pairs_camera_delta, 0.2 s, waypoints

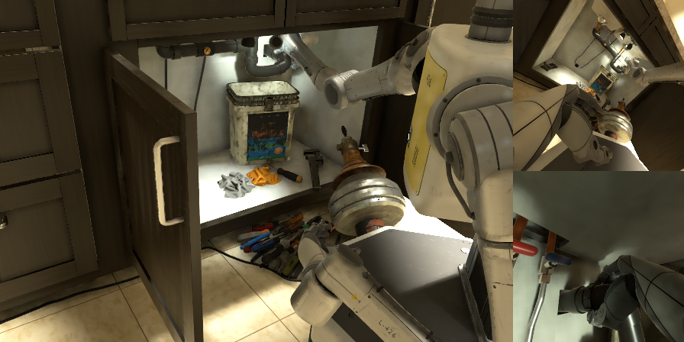R 102 -466 1766, -71 -5 70, 64 35 68, 45, tips 13 19 134, 25 81 135, 6 80 135, -11 78 132. L 187 154 979, 72 -6 69, 65 39 -65, 71, tips 11 -7 134, 25 -94 135, 6 -95 135, -11 -95 131. Base. Camera 820, 4 -88 -47

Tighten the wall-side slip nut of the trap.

R: position x=+1 y=-1 z=+0 rotation rx=-6.4 ry=-4.2 rz=+8.1 grip=-15 thumb thumb_x=+2 thumb_y=+30 thumb_z=-7 index index_x=-1 index_y=-16 index_z=-3 middle middle_x=+0 middle_y=-6 middle_z=-1 ring ring_x=+0 ring_y=-5 ring_z=-1 | L: position x=+0 y=+0 z=+0 thumb thumb_x=+0 thumb_y=+0 thumb_z=+0 index index_x=+0 index_y=+0 index_z=+0 middle middle_x=+0 middle_y=+0 middle_z=+0 ring ring_x=+0 ring_y=+0 ring_z=+0 | base forward=+0 left=+0 turn_left=+0.0
